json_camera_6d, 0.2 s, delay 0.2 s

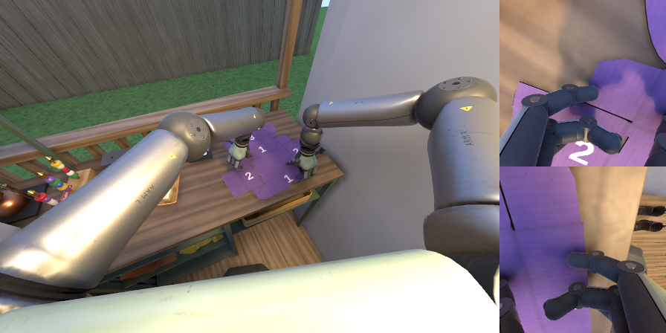R 239 44 765, 8 69 72, 52 59 -62, 56, tips 0 -96 133, 23 -7 135, 0 -22 98, -23 -7 135. L -61 -5 801, -18 62 76, 67 -49 56, 59, tips 0 99 131, 23 7 135, 0 22 97, -23 7 135. Base. Head -7 53. Camera 656, 0 -60 -80
{"right": {"position": [0.239, 0.044, 0.765], "rotation": [0.853, -0.421, 0.309, 0.517, 0.593, -0.617], "gripper": 0.056, "thumb": [0.000, -0.096, 0.133], "index": [0.023, -0.007, 0.135], "middle": [0.000, -0.022, 0.098], "ring": [-0.023, -0.007, 0.135]}, "left": {"position": [-0.061, -0.005, 0.801], "rotation": [-0.724, -0.607, 0.328, 0.666, -0.491, 0.561], "gripper": 0.059, "thumb": [0.000, 0.099, 0.131], "index": [0.023, 0.007, 0.135], "middle": [0.000, 0.022, 0.097], "ring": [-0.023, 0.007, 0.135]}, "base": [0.000, 0.000, 0.000], "head": [-0.125, 0.925]}

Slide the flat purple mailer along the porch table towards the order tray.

{"right": {"position": [0.226, 0.066, 0.757], "rotation": [0.872, -0.392, 0.295, 0.482, 0.577, -0.659], "gripper": 0.058, "thumb": [0.000, -0.101, 0.128], "index": [0.023, -0.006, 0.135], "middle": [0.000, -0.022, 0.098], "ring": [-0.023, -0.006, 0.135]}, "left": {"position": [-0.076, 0.001, 0.800], "rotation": [-0.676, -0.639, 0.368, 0.712, -0.437, 0.550], "gripper": 0.057, "thumb": [0.000, 0.098, 0.130], "index": [0.023, 0.006, 0.135], "middle": [0.000, 0.022, 0.097], "ring": [-0.023, 0.006, 0.135]}, "base": [0.000, 0.000, 0.000], "head": [-0.127, 0.927]}
